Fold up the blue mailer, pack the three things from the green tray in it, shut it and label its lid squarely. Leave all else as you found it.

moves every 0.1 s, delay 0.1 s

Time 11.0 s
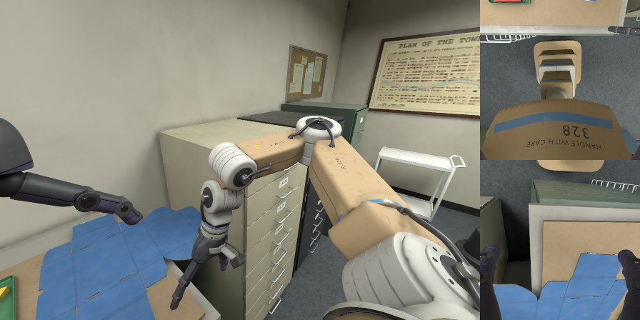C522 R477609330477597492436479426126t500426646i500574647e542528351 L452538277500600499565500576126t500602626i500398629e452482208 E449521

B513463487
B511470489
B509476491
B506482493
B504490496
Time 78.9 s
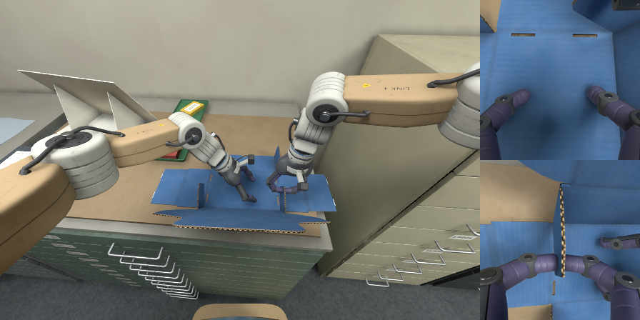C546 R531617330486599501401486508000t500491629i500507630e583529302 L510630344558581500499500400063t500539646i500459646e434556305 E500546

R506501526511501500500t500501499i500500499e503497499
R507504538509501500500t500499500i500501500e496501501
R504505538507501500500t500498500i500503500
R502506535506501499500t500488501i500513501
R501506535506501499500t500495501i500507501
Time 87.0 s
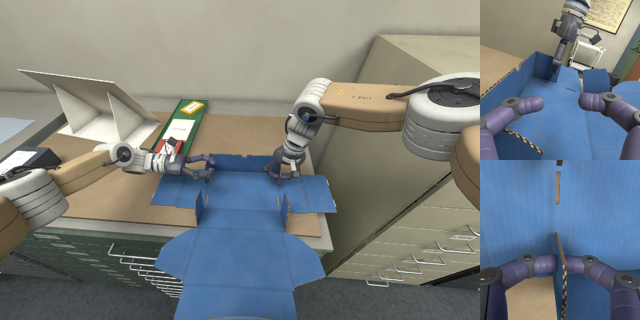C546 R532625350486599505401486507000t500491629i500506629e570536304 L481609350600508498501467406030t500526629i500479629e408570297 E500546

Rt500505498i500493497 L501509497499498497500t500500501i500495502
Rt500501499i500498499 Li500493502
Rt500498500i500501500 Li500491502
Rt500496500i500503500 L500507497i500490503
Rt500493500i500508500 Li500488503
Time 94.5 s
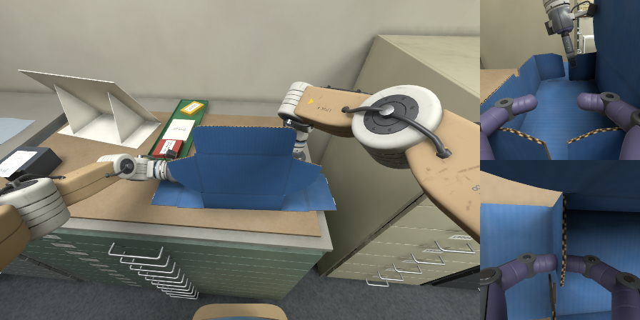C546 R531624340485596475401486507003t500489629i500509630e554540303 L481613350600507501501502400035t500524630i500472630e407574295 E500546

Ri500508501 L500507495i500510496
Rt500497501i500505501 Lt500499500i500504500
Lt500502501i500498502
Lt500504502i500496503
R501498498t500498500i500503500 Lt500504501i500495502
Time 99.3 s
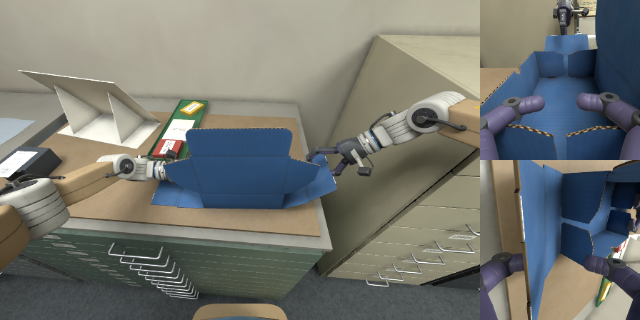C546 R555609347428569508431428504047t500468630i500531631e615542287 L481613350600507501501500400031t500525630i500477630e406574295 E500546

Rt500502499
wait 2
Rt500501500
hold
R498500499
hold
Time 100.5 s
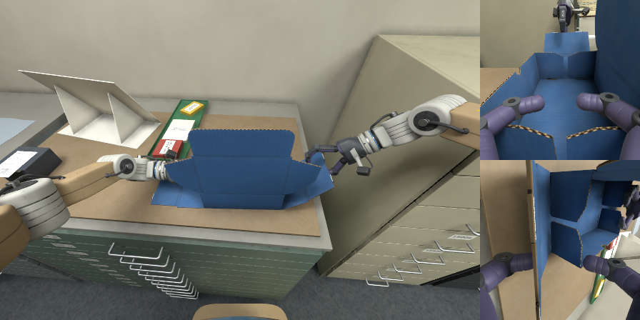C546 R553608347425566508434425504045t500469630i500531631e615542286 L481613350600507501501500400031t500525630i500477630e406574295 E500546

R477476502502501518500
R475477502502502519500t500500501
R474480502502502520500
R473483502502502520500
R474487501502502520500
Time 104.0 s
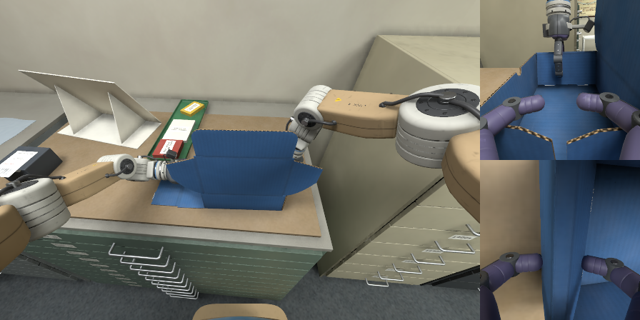C546 R530630350484599500401484506036t500475629i500527629e566540304 L481613350600507501501501400031t500525630i500477630e407574295 E500546

R502507498500500486500t500503500i500494499
R501504499t500504499i500494498
R502501499501500499500t500504499i500493499
R504501498501500504500t500505499i500494499
R505500498500500508500t500506499i500493499
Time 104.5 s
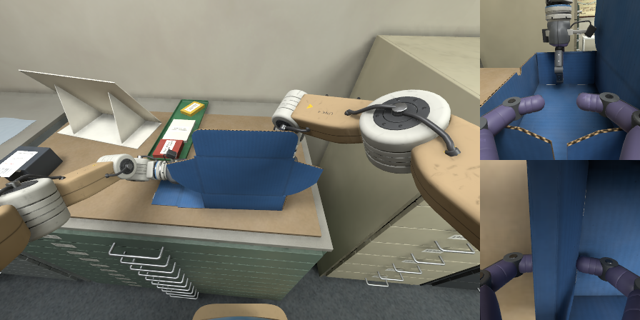C546 R531632350494600501400494506027t500479628i500523629e559541304 L481613350600507501501500400031t500525630i500477630e407574295 E500546

R504499498500500512500t500506499i500492498
R504498499500500515500i500489496
R503496499501500516500t500506498i500487494
R503496499501500517500t500506498i500487494
R503495499501500517500t500507497i500486493
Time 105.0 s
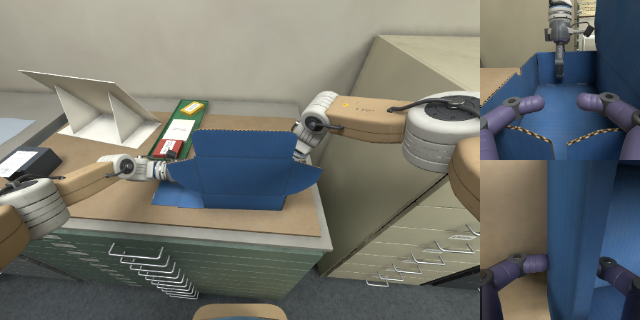C546 R531631350473596502404473506024t500482629i500522630e574542304 L481613350600507501501501400031t500525630i500477630e407574295 E500546

R502495499500500518500t500508497i500484492
R502495499500500518500i500483491
R502496499501500516500t500508497i500481490
R501497499501500506500t500509497i500480488
R501497499500500493500i500478486
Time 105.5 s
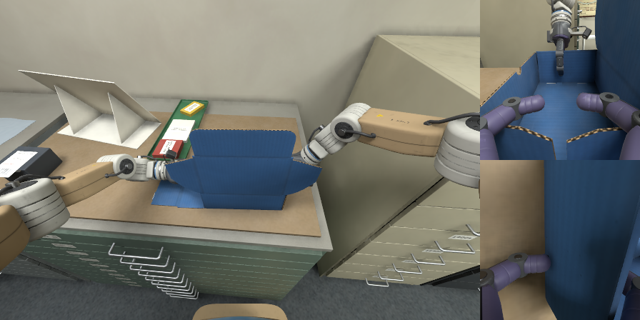C546 R531630350448586503415448505025t500483628i500524633e589547300 L481613349600507501501501400031t500525630i500477630e406574295 E500546

R500498499499500485500
R501498499499500482500t500509496i500477485
R501499499500500481500
R502500499500500481500t500511494
R503500499499500482500
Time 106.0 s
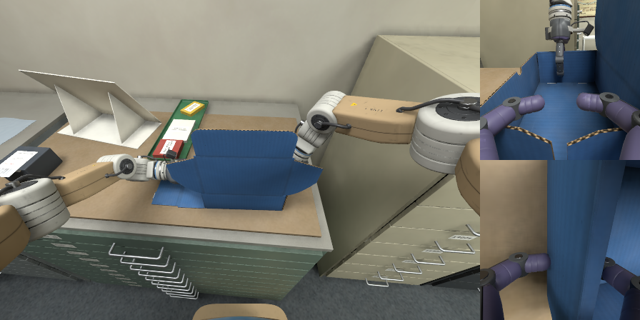C546 R532631349478598501403478505021t500483630i500520629e573541304 L481613349600507501501501400031t500525630i500477630e407574295 E500546

R503501499499500483500t500513492i500479488
R503503499500500489500
R504506499t500513492i500480492
R504509499
R503511499500500499500i500483495
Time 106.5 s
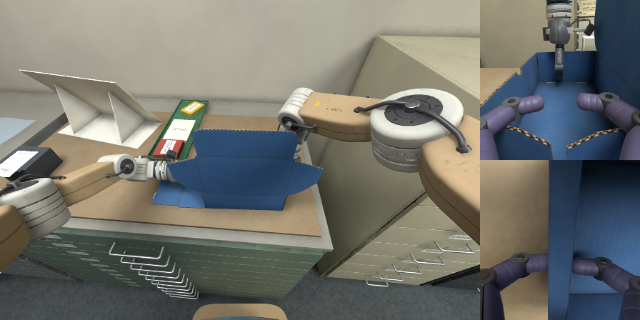C546 R533632350494600500400494506016t500485629i500517625e560542304 L482614350600507501501500400031t500524630i500477630e408574296 E500546

R502511499
R501509498500500500500
R498503498t500509497i500488496
R498500498
R498500498t500510497i500486495
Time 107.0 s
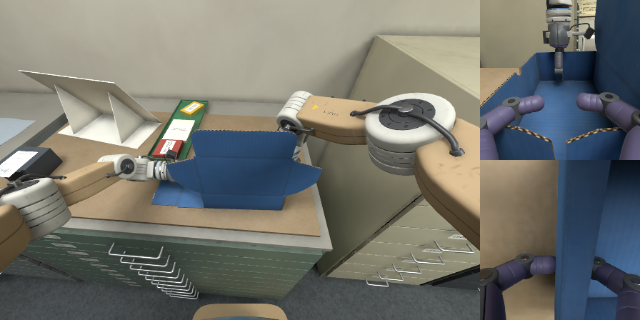C546 R533633350495600501400495506005t500489627i500511626e559542304 L481613350600507501501500400031t500524630i500477630e407574295 E500546

Rt500512495i500485493
hold
hold
R498502498t500510495i500486493 L501498497
R498499498t500504498i500494498e500497500 L500490497501500499500
R498483498t500499500i500501500 L491482498507499502500
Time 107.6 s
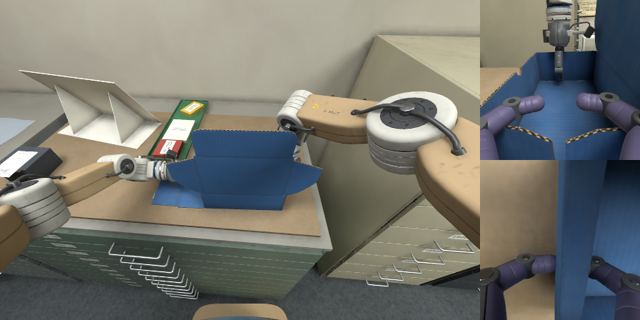C546 R533633350495600501400495506005t500490628i500511627e559542304 L481613350600507501501500400031t500524630i500477630e406574295 E500546

R500466497 L480480500513498506500i500499500
R501460495500500501500t500497500i500502500 L479485499516500508500
R501466495t500500499i500500499 L484493499517502509500t500501500i500499500
R502470497500500502500t500496500i500503500 L487498500517504509500t500501500i500498500
R501474498t500499499i500500499 L487499500516505508500
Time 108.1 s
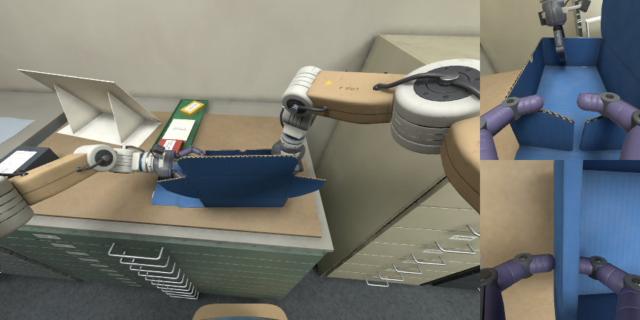C546 R533617349494600501400494506009t500487628i500513628e565529303 L473607350598518504499525403033t500525630i500476630e393567292 E500546

R498483498499500501500i500499500 L487498500515505508500t500501500
R494492497499500501500t500501502i500499503 L487498500515505509500t500501500
R492497498500500502500t500502501i500499501 L487499500516506509500
R493499498t500501502i500499502 L488499499516506508500
R497503497t500502500i500497499 L488498499515506508500
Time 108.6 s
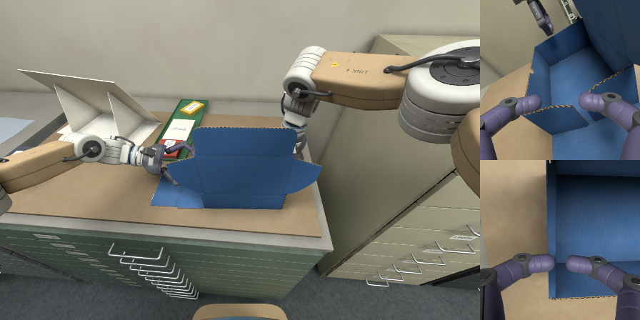C546 R530611349492600501401492506010t500487629i500513629e563527303 L465608351595531502485551415036t500527630i500474631e390559293 E500546

R500507497t500500501i500499501 L488498499515507509500t500501500i500499500
R502509498t500502499i500498499 L488498500515508509500
R502509498t500499501i500501501 L487499500514508508500t500501500
Ri500500501 L487499500514508508500
R501502498t500497504 L488499501514508508500t500501500i500499500
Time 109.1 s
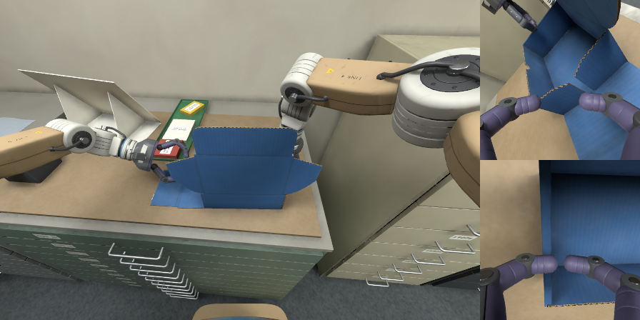C546 R529614350491600501401491506005t500490627i500511629e562529303 L459608352590543500468567433037t500527630i500473631e389553294 E500546

Rt500496505 L488499501514509508500
Rt500496505 L488498500514510508500
Rt500496506 L488498500514510508500
Rt500495506 L488498500513510508500t500501500i500499500
Rt500495506 L488499500512510508500
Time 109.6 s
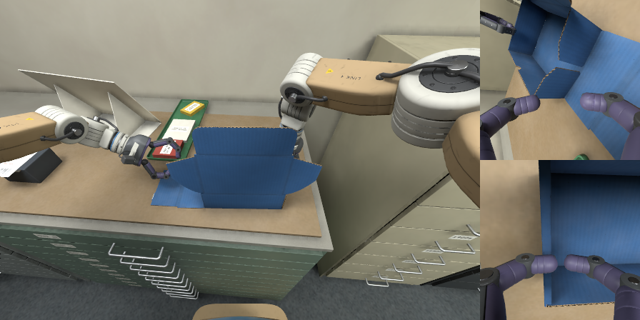C546 R529614350492600501401492506006t500489628i500512631e562529303 L451608353583556499448576462039t500528630i500472631e390544296 E500546

L488499501513511508500
Rt500494506 L488499501512512508500
L488498500512512508500i500499500
Rt500493506 L488498500512512508500
Rt500493507 L488501500511511508500t500501500i500498500
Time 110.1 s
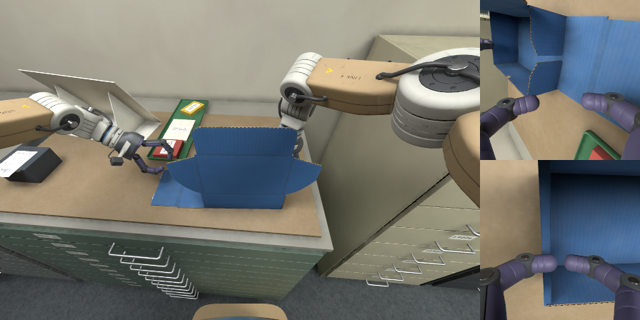C546 R529614350492600501401492506006t500489629i500512631e562529303 L444609354575566496434575489041t500529630i500472631e392538297 E500546

L486511498507508512500i500499500
Rt500493507 L485523496503503516500t500502500i500498500
L485529495501500518500
Rt500492506 L485528494501500517500
L490516496500500511500e509504504
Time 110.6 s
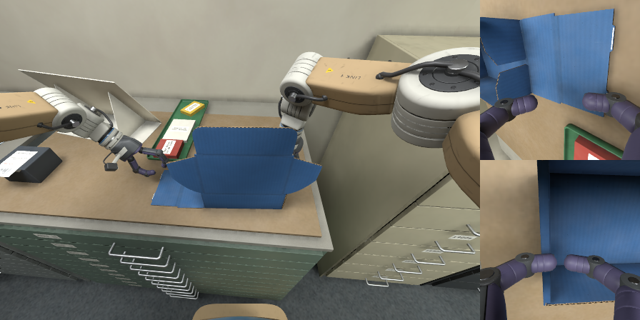C546 R529613350492600501401492506007t500488630i500512631e562529303 L434620353556583497417556505045t500531630i500469631e395535299 E500546

L497505498500500505500e506504503
Le504503502
Rt500492506
hold
hold
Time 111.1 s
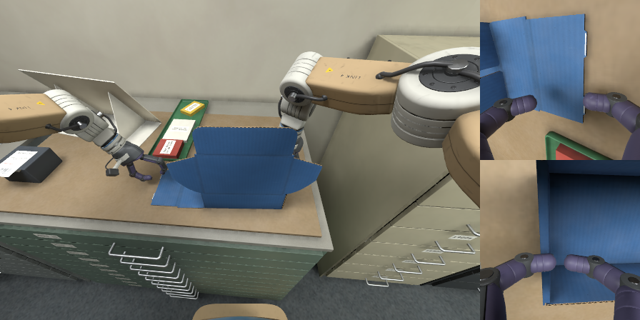C546 R529613350492600501401492506008t500488630i500512631e562529303 L432623353550587497413550505045t500531630i500469631e396535300 E500546

hold
L502498499
L503498499
L503498499
hold
Rt500492507
hold
Rt500491507 L501500499500500499500
R506505498 L500502498500499496500
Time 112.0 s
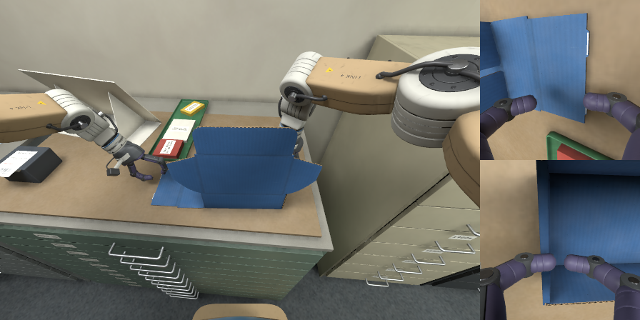C546 R529613350492600501401492506008t500488630i500512631e562529303 L433623353550587497414550505045t500531630i500469631e397536300 E500546

R508505497 L500504498500499494500
R509505497t500491506 L499505498500499494500
R508505498 L500505497500499494500
L500505497500499494500
L507503498500499495500
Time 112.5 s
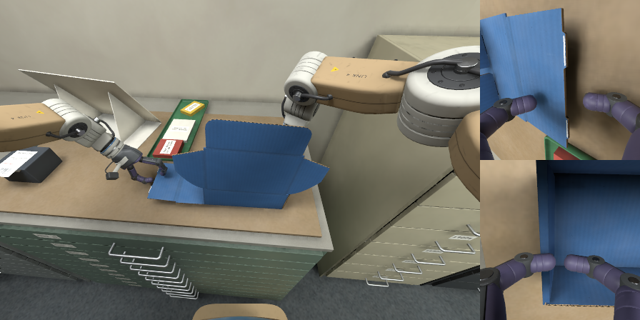C546 R532613350492600501401492506009t500487630i500512631e565529303 L433626352559581497419559504045t500531630i500469631e394541299 E500546

L524501498
R501505497 L533497498501499498500
R498505497t500493505 L525492498502499496500
R495505498 L515484499502498493500
R493505498t500494505 L512472499502498490500
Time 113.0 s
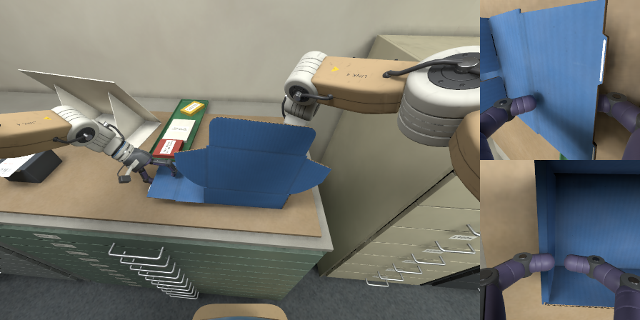C546 R530613350492600501401492506009t500486630i500512631e563529303 L443625352564577499423564503045t500531630i500469631e392542298 E500546

R494505497 L517464499501499488500
L523462500501499486500
Rt500496504 L522468500501499488500
Rt500497504 L513482499500500493500
hold
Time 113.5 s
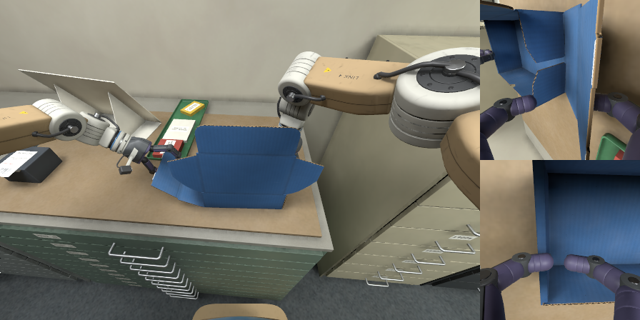C546 R529613350492600501400492506010t500485630i500512631e561529303 L452608352578563502437578502046t500532630i500469631e387541295 E500546

Rt500497504
Rt500497504 L501499499
Rt500498504 L505493499501499497500
L514482500501499491500
L521475500501499485500
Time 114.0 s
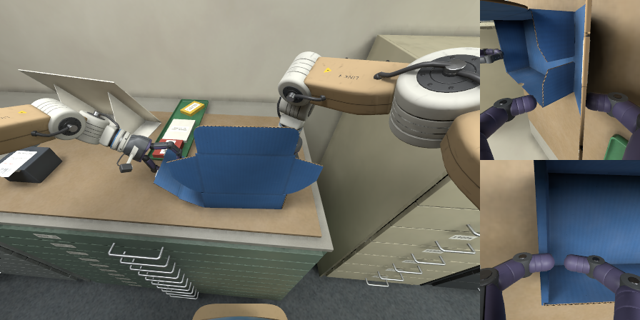C546 R529613350492600501401492506008t500487630i500512631e561529303 L453606352581559502441581502046t500532630i500469631e387542294 E500546

L524474500501499483500
L526478500500498483500
Rt500497503 L528482500500498483500t500498500
L528486500501498483500
L525490499501498483500
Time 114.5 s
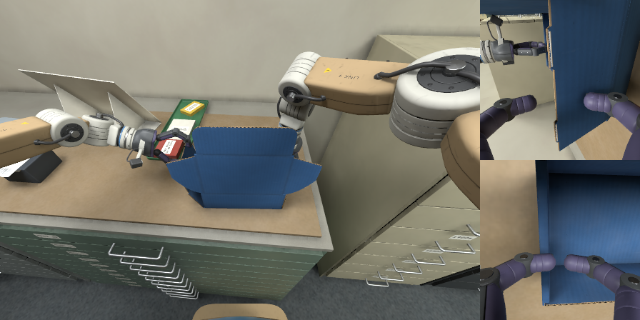C546 R529613350492600501401492506008t500487630i500512631e561529303 L467595353594533505467594501046t500531630i500469631e386552293 E500546

L520495498500498483500
L514500498500498482500
L508508499500498485500
L504518499t500501500
L501525498500499499500t500502500
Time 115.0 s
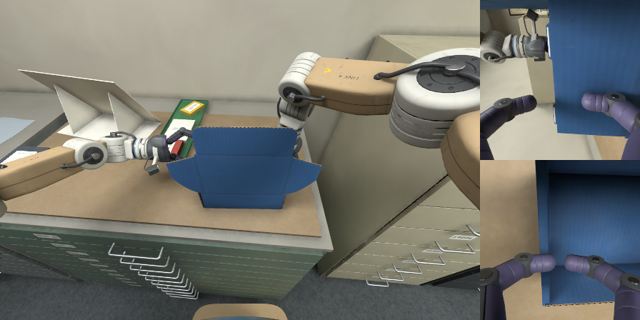C546 R529614350492600501401492506008t500487629i500512631e561529303 L474594353599508507492600500044t500530630i500469631e390564291 E500546

L499529498500500504500
L500527498500500508500t500502501
Rt500498504 L502522499501501514500t500503501
L504515499500502517500t500503502
L506509499500502517500
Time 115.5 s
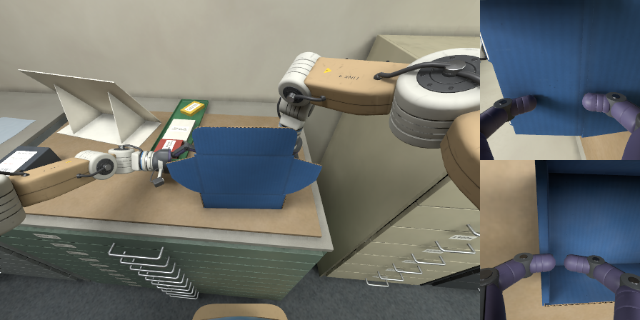C546 R529614350492600501401492506008t500487630i500512631e562529303 L474609353598519507481598501046t500532630i500469630e394564293 E500546

L506505499499502516500t500502502
L506503498499503516500t500499500i500504499
L506503498499503516500t500496499i500508498
L507504498499503518500t500494498i500510497
Rt500497503 L507504498498503519500i500508499
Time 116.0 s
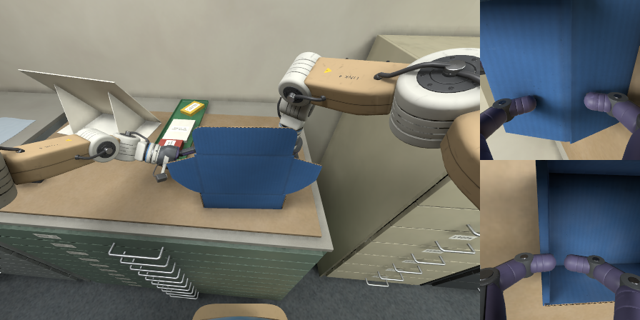C546 R529614350492600501401492506007t500488630i500512631e562529303 L475612353589545502455589502043t500531630i500471629e397553298 E500546

L507504498498502520500i500504500
L507504498499502520500i500503502
L507505498499502520500t500499501i500501502
L507506498499502519500t500500501
L506507498499501518500t500502502i500498502
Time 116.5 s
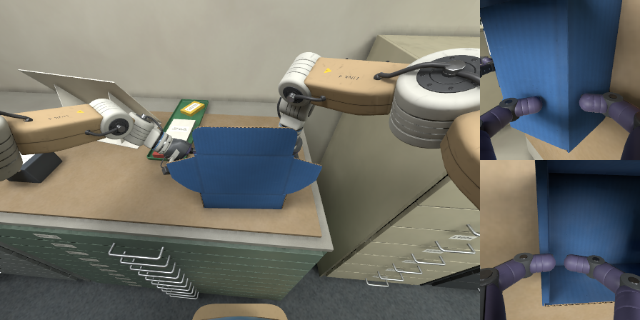C546 R529614350492600501401492506008t500487629i500512631e562529303 L477615353571570499430571502035t500527628i500475628e404543303 E500546

L506508498500501517500t500503502i500495503
L505509498500500516500t500503501i500494502
L503512498500500517500t500498501i500498502
L501515499501500518500
L500518499501500519500t500499501i500506499
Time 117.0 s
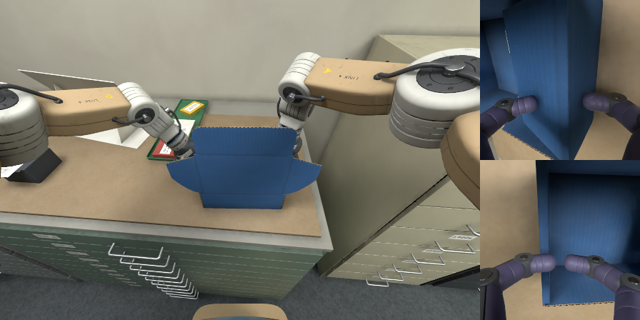C546 R528614350492600501401492506008t500488629i500512631e561529303 L477621353545589498411545504043t500530630i500470630e422537307 E500546

Rt500497504 L500519498500500520500
L499517498501499519500t500499498i500509498
L499512498501500518500t500497498i500507499
L498509498501500516500t500497498i500507499
L499507498501500515500t500496499i500506499
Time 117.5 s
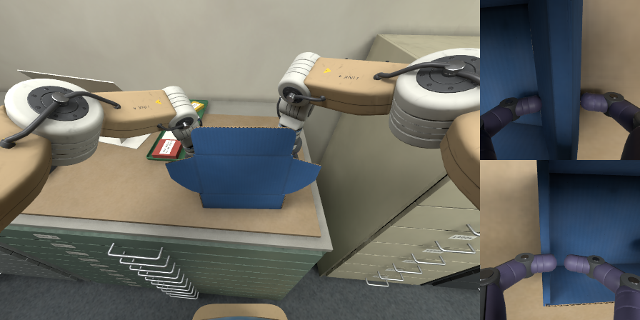C546 R528614350492600501401492506007t500488629i500512631e561529303 L476630353515599499401515504034t500527629i500476629e444540305 E500546

L498505498501500511500t500496500i500507499
Rt500496505 L498501498501500504500t500496500i500507499
L496501498500500498500t500495499i500507498
L495500497500500493500t500494498i500508498
Rt500495505 L494500497500500490500t500494498i500510497
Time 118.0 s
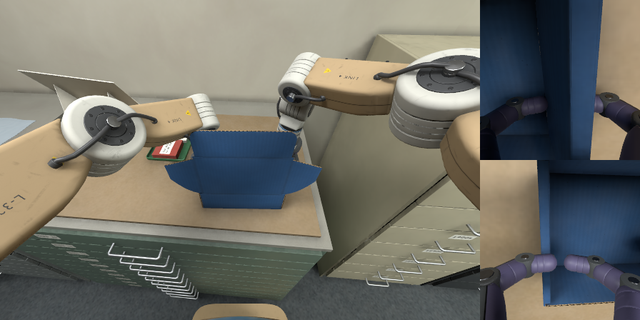C546 R528614350492600501401491506007t500489629i500512631e561529303 L475632353506600500400506504026t500523628i500480629e447541304 E500546

L495499498500500486500t500494499i500511496
L496497498499500484500i500513495
Rt500494505 L496496498499500483500t500494499i500515493
L497495498500500483500t500494499i500517492
L497495498500500482500t500493498i500518490
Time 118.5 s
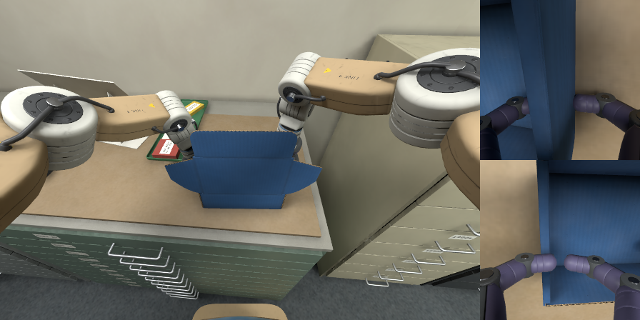C546 R528614350492600501401492506007t500488629i500512631e561529303 L475631353527596498404527504024t500520628i500480631e431541307 E500546

L497495498500500482500i500519489
L498495498500500483500t500492497i500520488
Rt500494505 L499495499500500489500i500521486
L499496499500500502500
L500497499500500512500t500491497i500520485
